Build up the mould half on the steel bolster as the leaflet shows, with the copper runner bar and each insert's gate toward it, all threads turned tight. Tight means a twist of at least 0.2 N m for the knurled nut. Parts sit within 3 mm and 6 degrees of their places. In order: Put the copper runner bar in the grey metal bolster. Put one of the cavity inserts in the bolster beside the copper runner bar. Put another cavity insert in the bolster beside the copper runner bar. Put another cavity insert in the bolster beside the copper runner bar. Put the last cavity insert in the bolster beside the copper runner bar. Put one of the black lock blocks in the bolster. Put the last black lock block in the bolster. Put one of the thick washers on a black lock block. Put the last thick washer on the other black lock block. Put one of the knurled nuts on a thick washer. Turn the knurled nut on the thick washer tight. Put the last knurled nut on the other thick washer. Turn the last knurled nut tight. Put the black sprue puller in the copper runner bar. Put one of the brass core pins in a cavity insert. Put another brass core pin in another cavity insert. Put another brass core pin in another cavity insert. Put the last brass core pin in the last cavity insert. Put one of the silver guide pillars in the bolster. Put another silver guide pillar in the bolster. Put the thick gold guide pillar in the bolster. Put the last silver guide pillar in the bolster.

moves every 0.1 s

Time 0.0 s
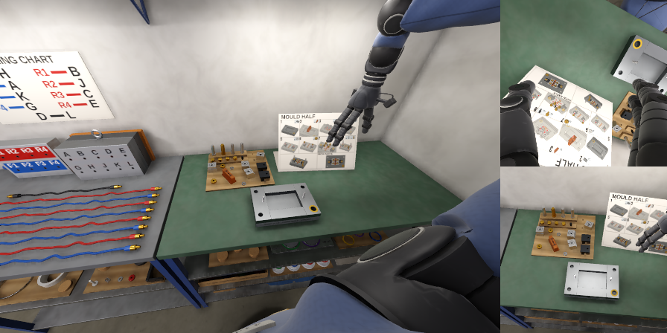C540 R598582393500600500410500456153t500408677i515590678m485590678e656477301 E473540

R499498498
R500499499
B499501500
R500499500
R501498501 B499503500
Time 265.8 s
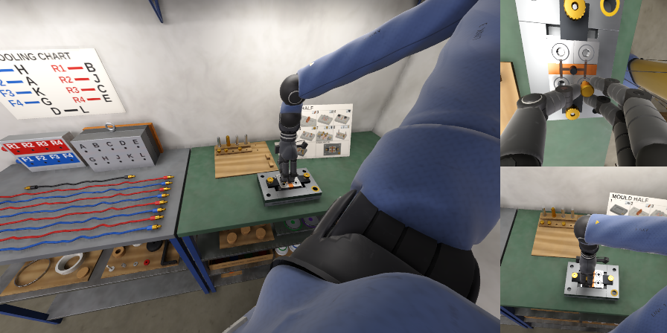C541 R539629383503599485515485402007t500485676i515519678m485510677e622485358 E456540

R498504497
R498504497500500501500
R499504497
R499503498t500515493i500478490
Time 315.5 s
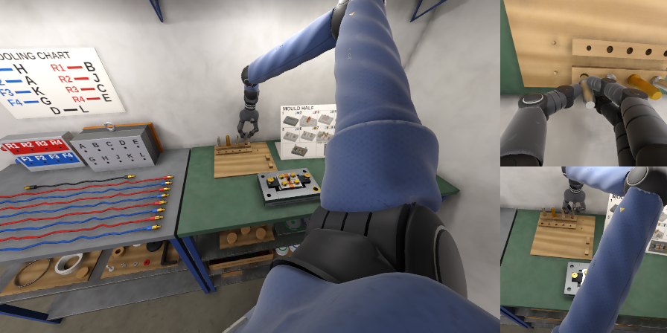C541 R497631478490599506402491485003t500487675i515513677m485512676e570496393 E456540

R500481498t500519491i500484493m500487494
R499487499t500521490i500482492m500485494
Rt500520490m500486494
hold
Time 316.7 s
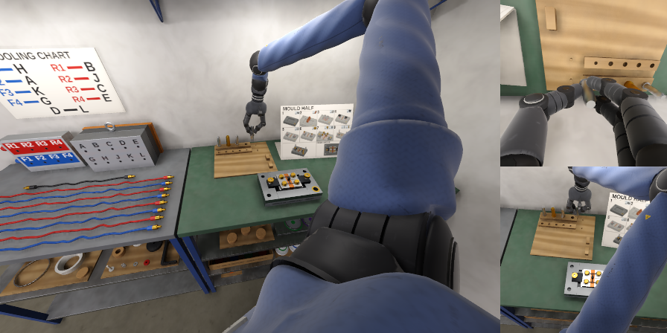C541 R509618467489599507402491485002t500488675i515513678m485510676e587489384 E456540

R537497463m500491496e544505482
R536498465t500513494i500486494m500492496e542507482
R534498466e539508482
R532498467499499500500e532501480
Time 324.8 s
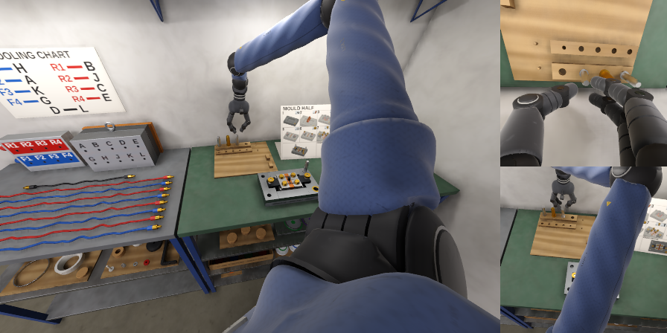C541 R484620475491600504401492485019t500479677i515520678m485520678e561491392 E456540

R500505500
hold
hold
R499499498
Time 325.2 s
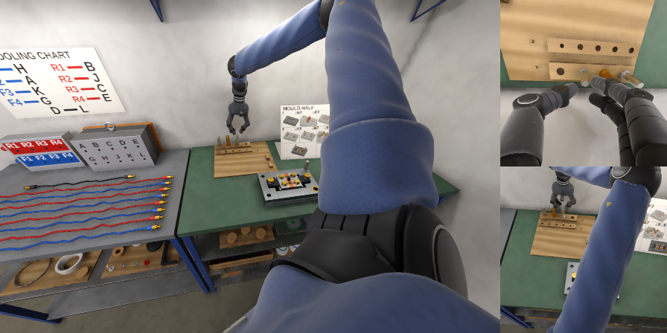C541 R483622476491599505401491485019t500479677i515520678m485520678e561492393 E456540

R500508499501501501500
R500517499
R501525499
R500528499
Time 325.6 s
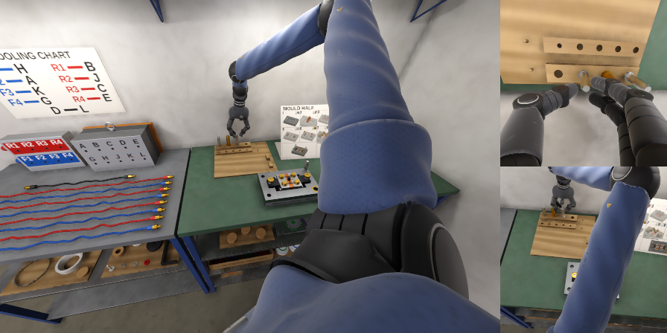C541 R483629476490599506401491486019t500479677i515520678m485520678e561495395 E456540

R500523498
R500515498
R500505498
R500500498
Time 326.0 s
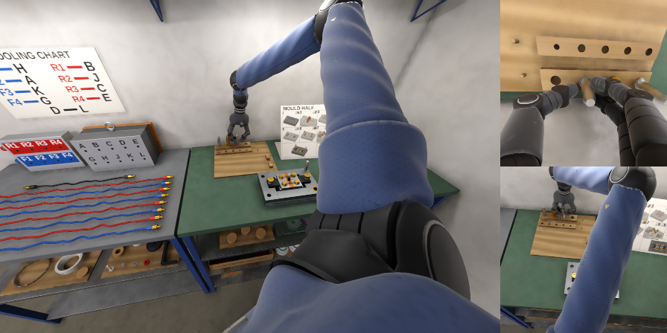C541 R483637476490599506401491486019t500479677i515520678m485520678e561499396 E456540

hold
Rt500504500i500496500m500496500
Rt500505500i500495500m500495500
Rt500505500i500495500m500495500
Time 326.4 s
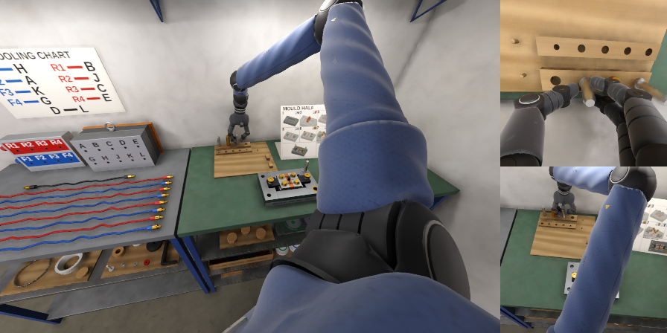C541 R483637476490599506401491486014t500482677i515518678m485517678e561499397 E456540

Rt500505500i500495500m500495500
Rt500505498i500496498m500496498
Rt500513494i500489496m500491496
Rt500511494
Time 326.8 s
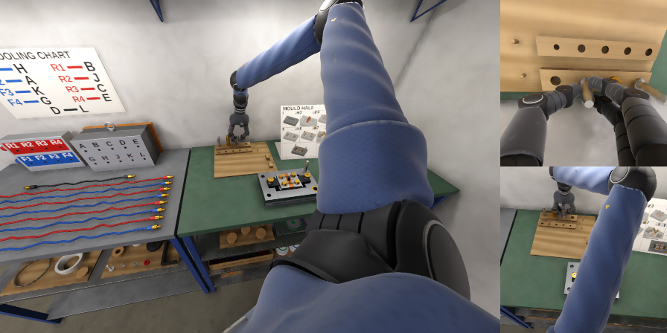C541 R483637476490599506401491486006t500486676i515515678m485512677e561499397 E456540

R500492498i500490496
R500485498t500512495i500488495m500494498
R500481498t500515493i500485494m500492497
R499480499
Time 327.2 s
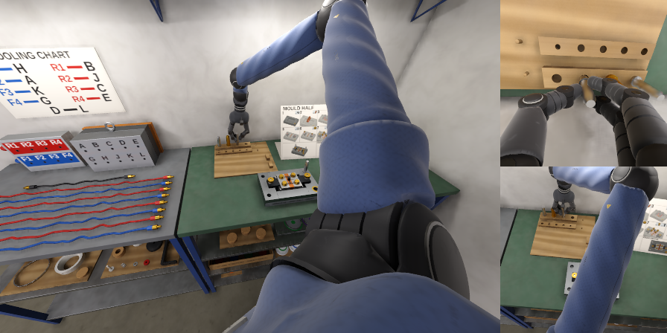C541 R483634476490599506401491486003t500487675i515515678m485510676e562497395 E456540

R500480499t500517492i500484493m500491496
R500481499t500518491i500482492m500490496
R500487498t500520490i500480491m500489495
Ri500482492m500488494
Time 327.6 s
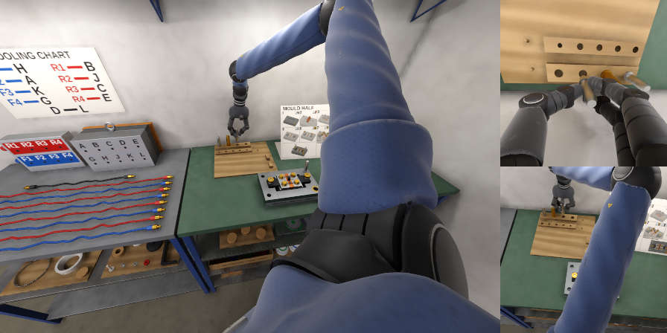C541 R483626476490599506401491486002t500488675i515515678m485509676e562494394 E456540

Rt500520490m500487494
R500498499
R500496498500499500500
R501488494500496499500t500518491i500482493m500489495
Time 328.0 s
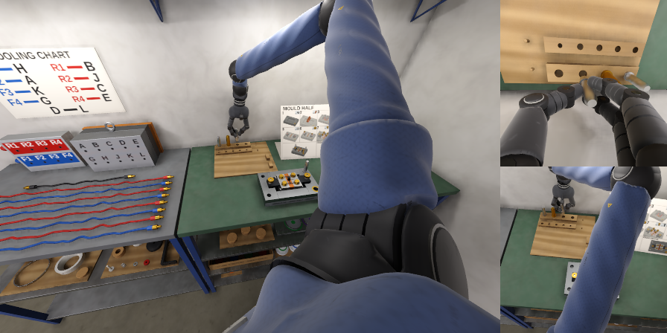C541 R483626476490599506402491485001t500488675i515515678m485508675e562494394 E456540

R502480488500490499500i500483493
R505477473501482498500m500490496
R509480458501476497500t500517492
R511486449500473497500m500491496
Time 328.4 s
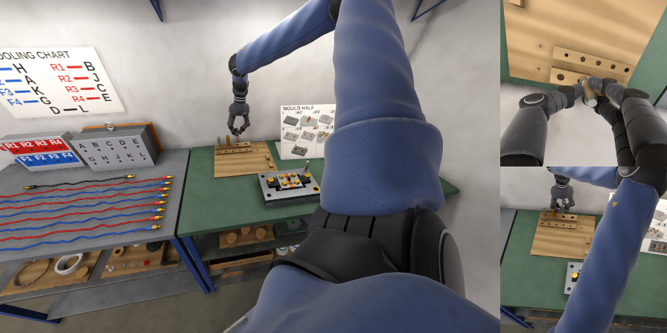C541 R485619465491599505407494463000t500488675i515515678m485508675e566486388 E456540

R511493447499472497500
R512498447499472497500t500516493i500484494
R513499446498472497500t500515493i500485494m500492497
R513498446498472497500m500493497
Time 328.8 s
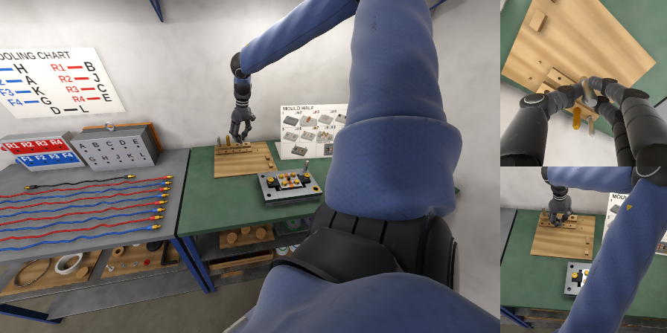C541 R490618444494600502430497429001t500489675i515516678m485508675e573478381 E456540

R514498446498471497500t500514493i500486494
R515498446498471498500t500513494i500486495m500494498e510485485
R516498447498472498500t500512494i500487495m500495498
R518498448497472498500
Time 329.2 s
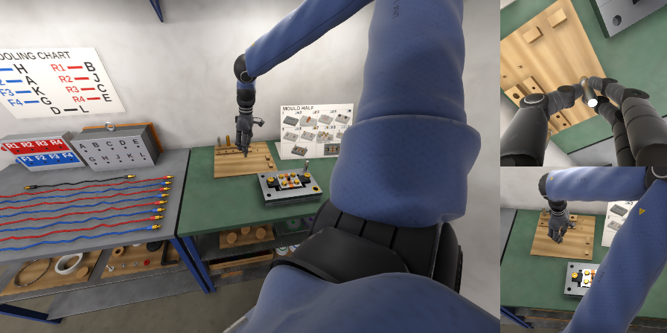C541 R496618422497600498465498406001t500488675i515516678m485508676e579470374 E456540

R519498448497471499500t500511495e522499490
R520498448497471499500i500488495m500495498e531508494
R522498449497472499500t500510495m500496498
R524499450496472499500
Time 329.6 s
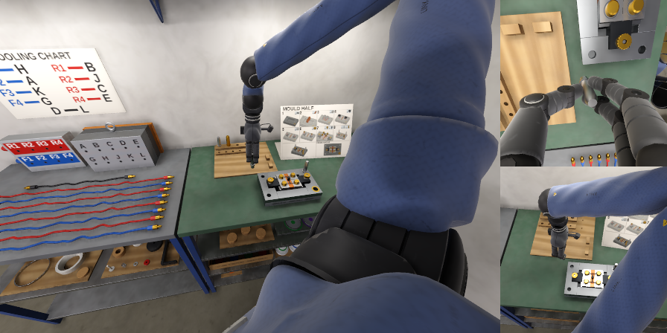C541 R505618401500600495506495400001t500488675i515516678m485508676e590470369 E456540

R524498450496472499500
R524499450496471499500t500511495i500487495m500495498
R523501451496472500500t500512495m500494498
R522508455496473500500t500513494i500486495
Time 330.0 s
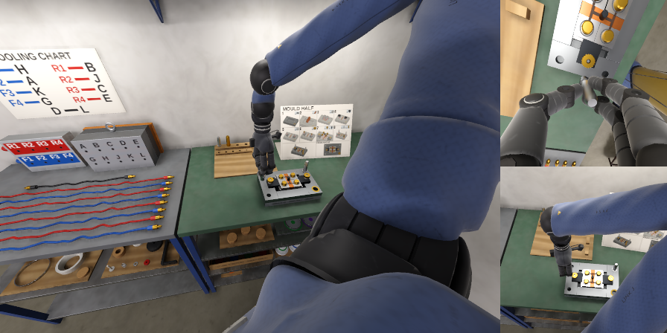C541 R515619380503600491545491411001t500488675i515516678m485508676e598468362 E456540

R519514462496476500500
R512517476497485500500e501508506
R504516490498493500500t500512495i500487495m500495498
R500510497t500511495
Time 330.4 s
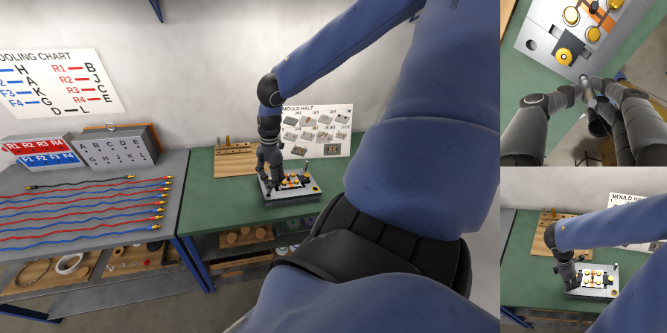C541 R520626370505599488565488425001t500488675i515516678m485508676e599470364 E456540

Ri500488495m500496498
Rt500510496i500488496
Ri500489496
R500498498t500509496m500497499
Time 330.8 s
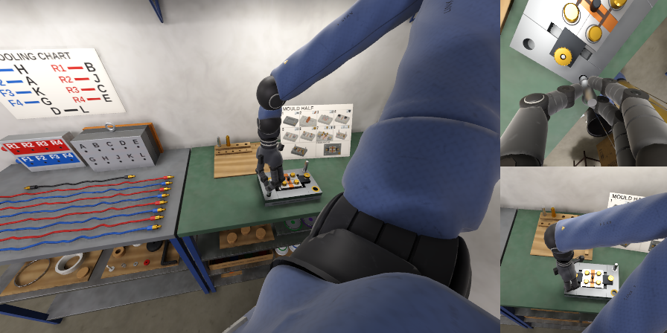C541 R520627370505599488566487426001t500488676i515516678m485508676e599471364 E456540

R500500498501500499500
R499502497
R499504497501500499500t500508497i500490497
R499504498m500498499
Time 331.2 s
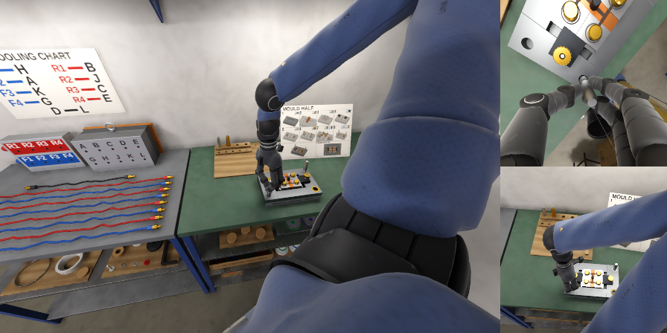C541 R520628369507599489566487426002t500488676i515516678m485508676e597471366 E456540

R500504498
R500504498t500507497i500491497
R500504498m500499500
hold
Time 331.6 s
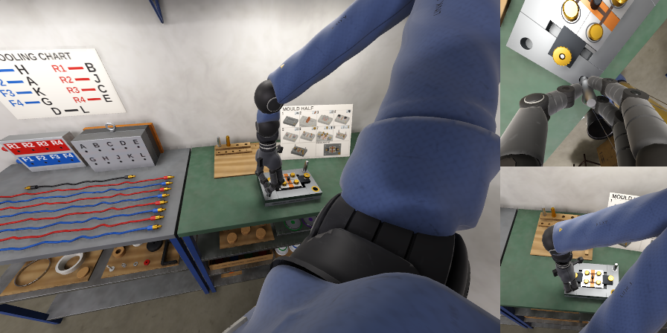C541 R520629370507599489566487426001t500488676i515516678m485507675e596472367 E456540

Ri500491497
Rt500508496i500490496m500498499
Rt500509496
R500499497
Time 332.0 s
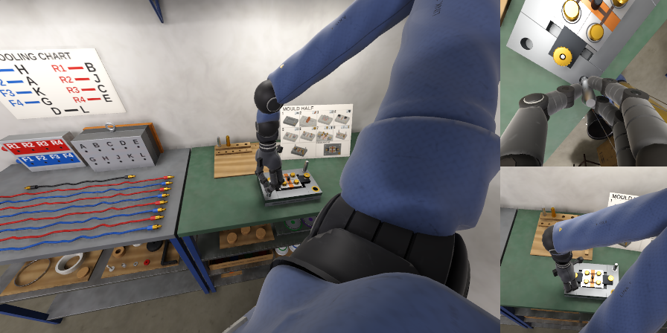C541 R520629370507599489566487426001t500488675i515515678m485507675e596472367 E456540

R500495497t500512495i500487496m500495499
R500492498t500515493i500485494m500493497
R500490499
R500492498t500513494i500485494m500494497
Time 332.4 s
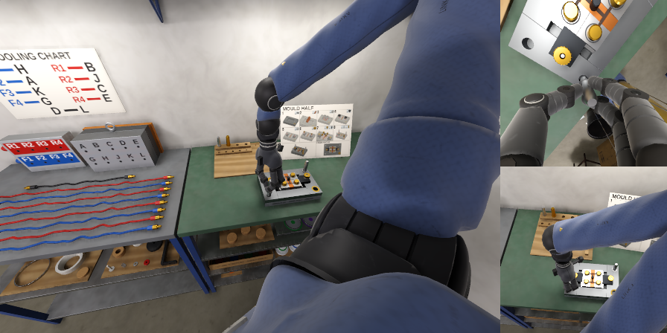C541 R520627369507599489566487426000t500488675i515516678m485507675e597471365 E456540

R500496498t500512495i500486495m500495498
Rt500511495i500487495
Rm500496498
Rt500510496i500488496m500497499
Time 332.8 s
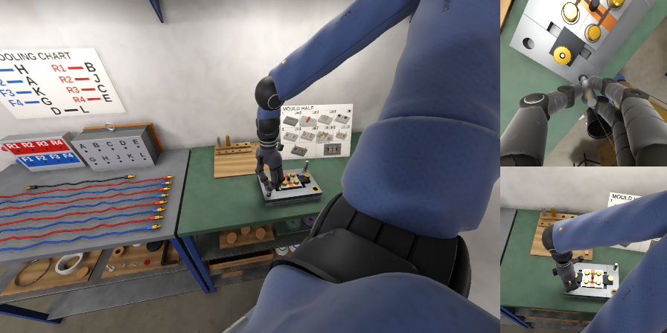C541 R520627369507599489566487426001t500488675i515516678m485507676e598470365 E456540

R500500499502500499500
R499503499504499499500t500509496
R499505499i500489496
R500505498t500508497m500498499
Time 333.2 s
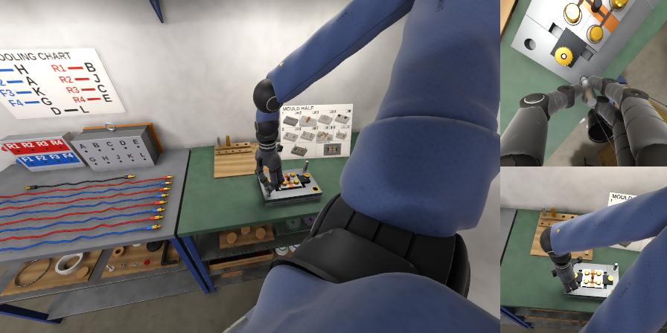C541 R520628370508599493566489426001t500488675i515516679m485508676e595470366 E456540

R500505498t500507497i500490496
R500504498
R500502499t500506498i500491497m500499500
hold
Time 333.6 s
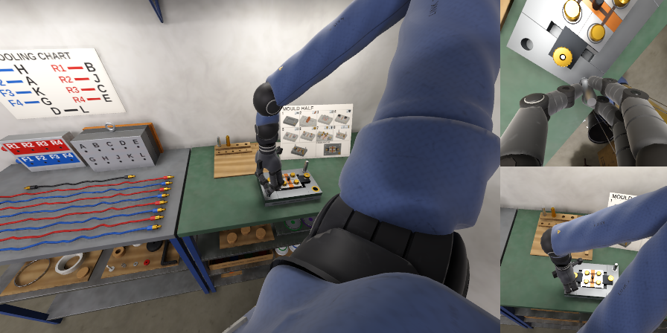C541 R520631369508599492566489426002t500488676i515516679m485508676e594472368 E456540

hold
Rt500505498i500492497m500500499
Rt500504498m500501500
Rt500503499i500494498m500502501
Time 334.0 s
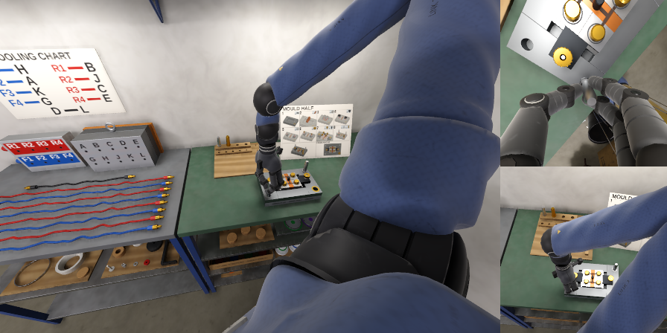C541 R520631370508599493566489426002t500488676i515516679m485508676e595472368 E456540

R499502498t500502499
R499505498t500503498i500493497
R500507499m500501500
R500506499
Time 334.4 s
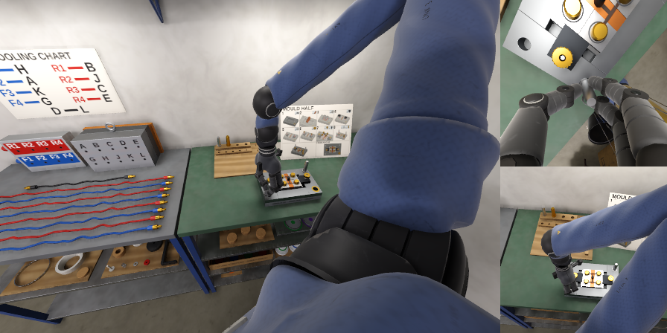C541 R520634370508599492566489426003t500487676i515516679m485508676e594473370 E456540

R500503498t500505498i500492497m500501500
Rt500508497i500490496m500498499
Rt500512495i500486495m500495498
Rt500513495m500494498
Rt500509496i500489496m500496499
Rt500503499i500496499m500499500
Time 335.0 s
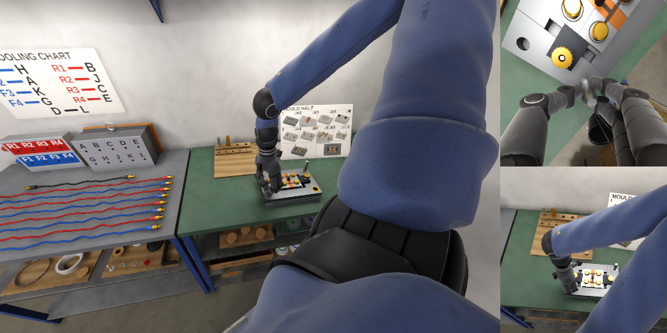C541 R520634370508599493566489426001t500488675i515516678m485507676e593474370 E456540

R500500498t500499500i500501500m500501500
Rt500497500i500502500m500503500
Rt500496500i500503500m500504500
Rt500495500i500504500m500506501
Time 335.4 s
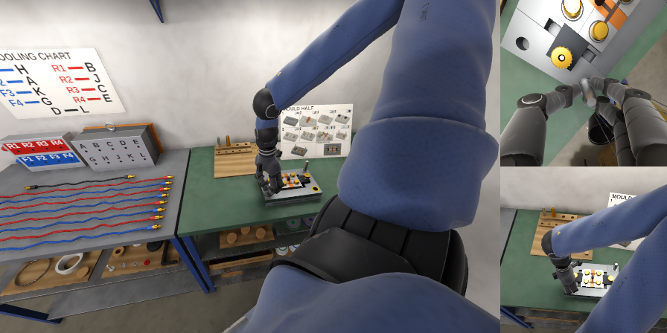C541 R520634369508599493566489426007t500485675i515519679m485509675e593474370 E456540

Rt500493500i500505499m500511502
Rt500494501m500513503
Ri500501500m500513503
Ri500499500m500505501
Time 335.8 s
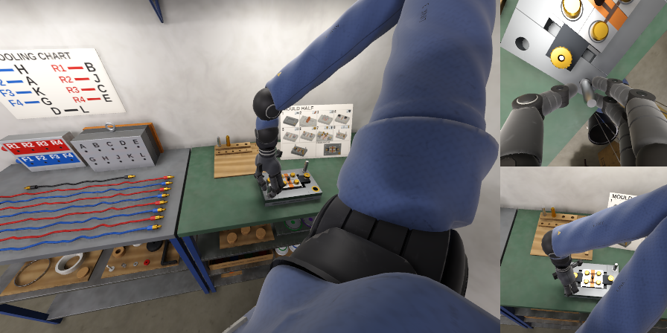C541 R520634369508599492566489426022t500479676i515523678m485523678e593474370 E456540

Rm500500501
Rt500499500m500498500
Ri500499500m500498500
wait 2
R500490499
R500480499
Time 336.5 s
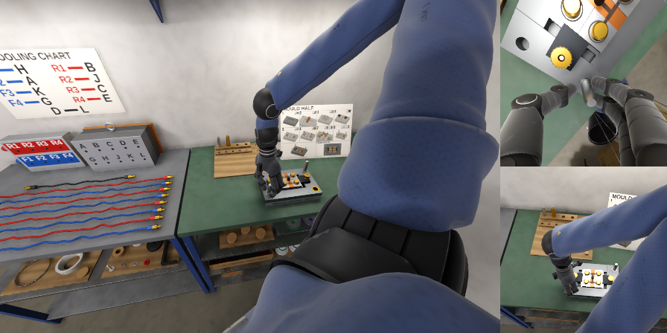C541 R520634369508599492566489426021t500478676i515521678m485521678e594473370 E456540

R499472498
R499469499501501500500e508483479
R497470505501505500500
R493472513501511500500t500498500i500502500m500502500
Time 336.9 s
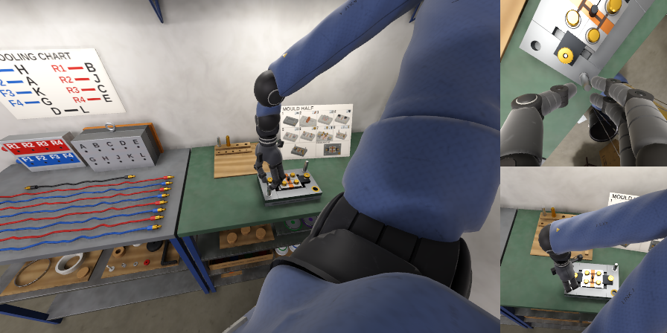C541 R519621370507600494564491424021t500477676i515521678m485521678e597466361 E456540

R487479526502518499500
R480486539503524500500t500498500i500502500
R476493545503527500500
R476497547503527500500
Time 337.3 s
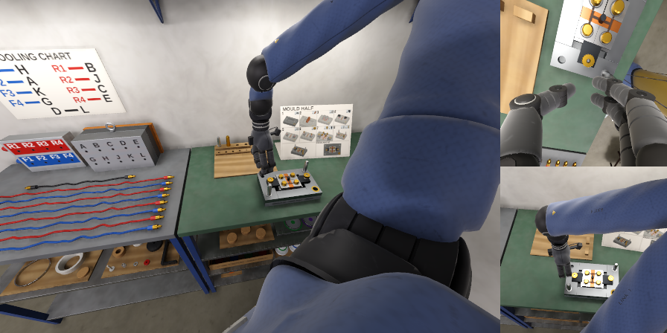C541 R512615386505600495536493407025t500475676i515523678m485523678e593465362 E456540

R476498546503527501500
R477498546503528502500
R477498546503528502500
R477499546503527501500e479510518
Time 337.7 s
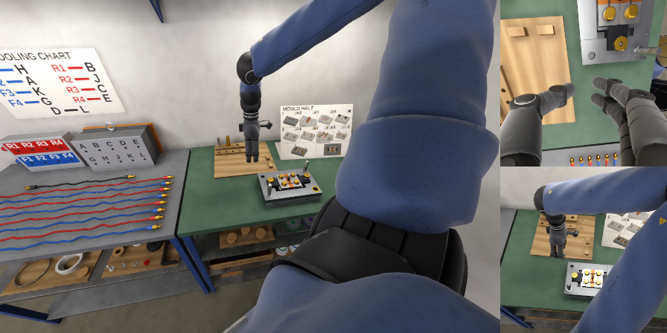C541 R504615403503600496502496400026t500475676i515523678m485523678e585468370 E456540

R476499547503527501500e477510518
R475498547503527502500
R476498546503528502500
R477499546503528502500
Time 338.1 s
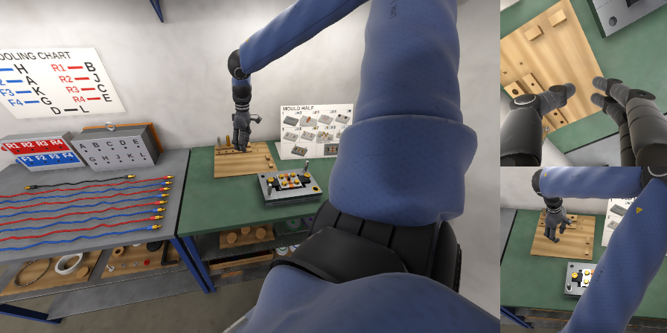C541 R492615426500600498457498410026t500475676i515523678m485523678e575472377 E456540

R477499546502527502500
R477498546502527503500
R476498546502527503500
R476498546502528503500
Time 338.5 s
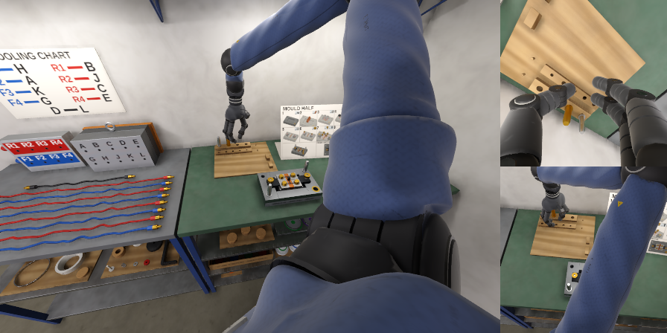C541 R482615446496600500425497434026t500475676i515523678m485523678e566479384 E456540

R476499546502528503500
R477501546501527503500
R478505544501526503500
R480510539501524503500
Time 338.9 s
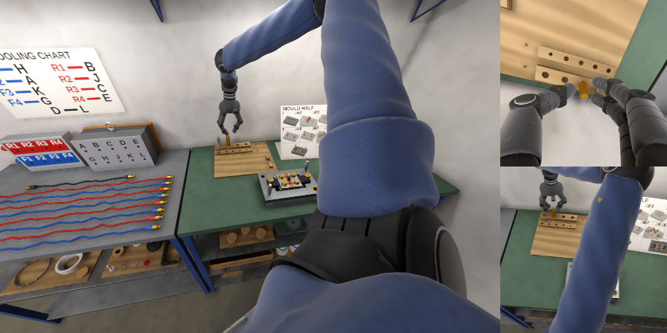C541 R474616464494600502407495464026t500475676i515523678m485523678e554487391 E456540

R487514526501517502500
R494515512501510502500
R498509502
R501502498502501501500
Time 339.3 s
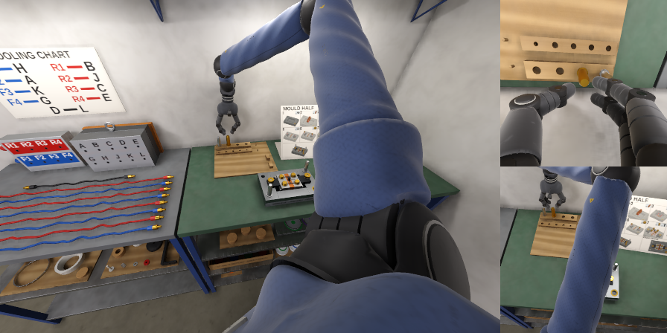C541 R469622474492600503401492486026t500475676i515523678m485523678e550493395 E456540

hold
hold
R499508499
R499518499
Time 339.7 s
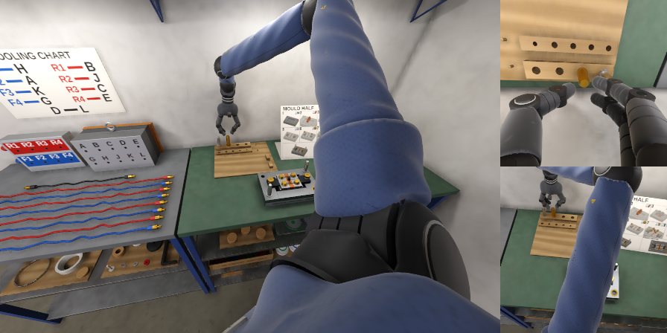C541 R469623474491600505401492486026t500475676i515523678m485523678e550494396 E456540

R500527498
R500528498
R501524498
R500515498
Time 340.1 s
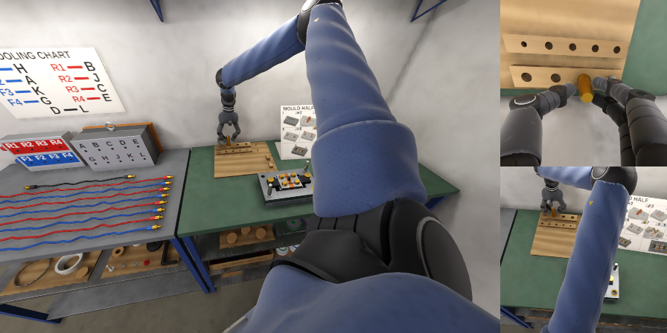C541 R469635474492600504401492486026t500475676i515523678m485523678e549500398 E456540

R500506498
R500500498
hold
Rt500504500i500495500m500495500
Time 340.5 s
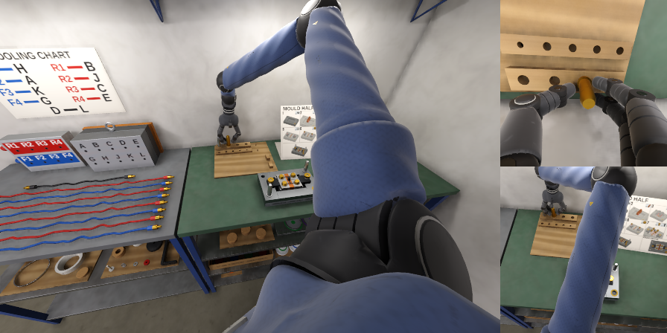C541 R469638474491600504401492486026t500475676i515523678m485523678e549501399 E456540

Rt500510500m500494500
Ri500495500
Rt500505500i500495500m500494500
Rt500503498i500496498m500496498
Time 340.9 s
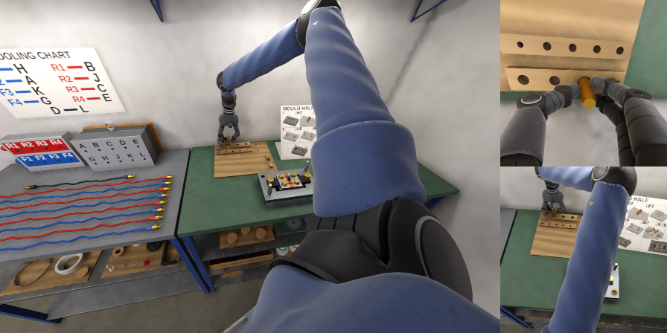C541 R469638474491600504401492486014t500483677i515520679m485518679e549501399 E456540

Rt500513494i500487495m500489495
Rt500524488i500480491m500483492
Rt500526486i500478490m500482492
Rt500526487i500477490
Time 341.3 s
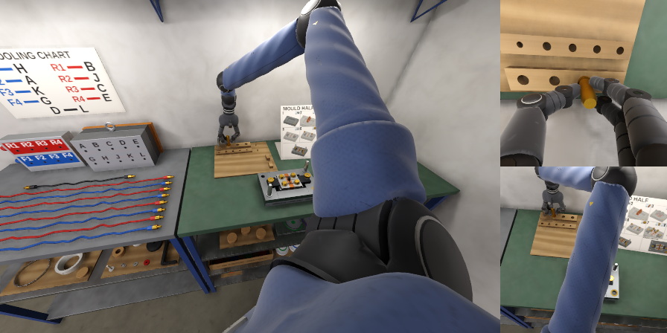C541 R469638474491600504401492486007t500485675i515518678m485511676e549501399 E456540

R499491498t500520490i500480492m500489496
R500485498t500517493i500482494m500493498
R500481499t500518492i500481493m500492497
R500481499
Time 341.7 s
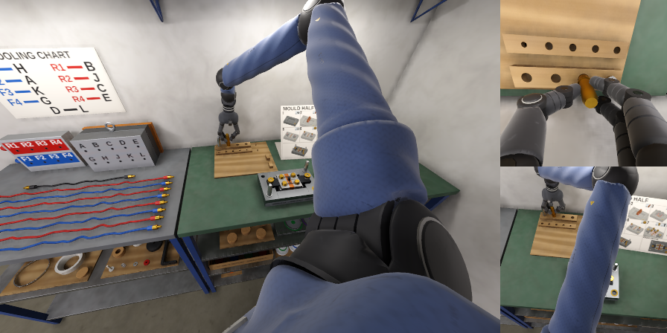C541 R469634474491600505401492486007t500486675i515519678m485511676e550499398 E456540

R500479499t500521490i500478491m500489496
R500480498t500523488i500476489m500488494
R500487498t500524487i500475489m500487494
hold
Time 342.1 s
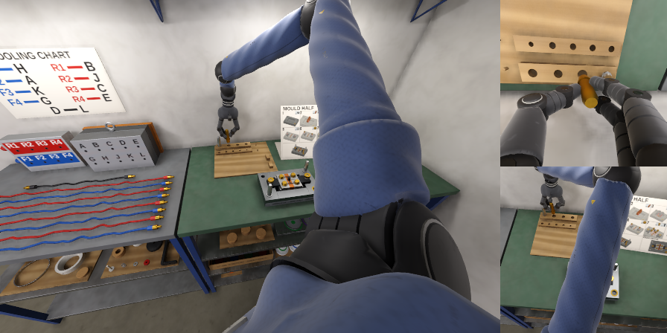C541 R469627474491600505401492486006t500486675i515518678m485510676e550496396 E456540

hold
hold
R507492492t500525487i500474488m500487494
R516486484
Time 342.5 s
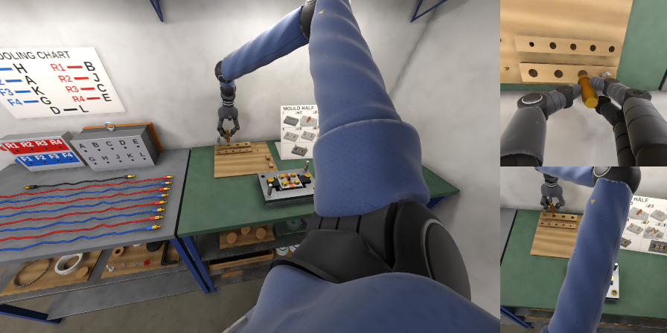C541 R470627473492600504401492486006t500486675i515518678m485510676e552495396 E456540

R528484474
R536486466500499500500
R540488462499499501500
R541490462
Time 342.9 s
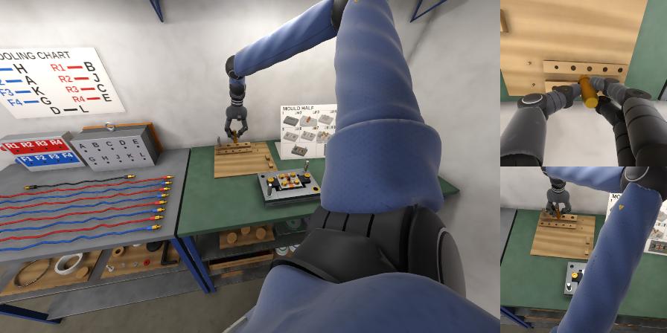C541 R483621461490599505402491485006t500486675i515518678m485510676e571491390 E456540

R542491462
R541491462
R540491463m500488495
R539491464
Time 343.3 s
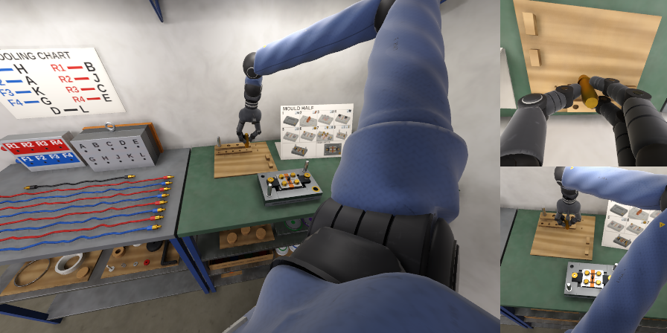C541 R501619445490599505402490485006t500486675i515518678m485510676e595493382 E456540

R536492466498500500500
R533493469
R530495472e539522486
R527495475499499499500e536529490
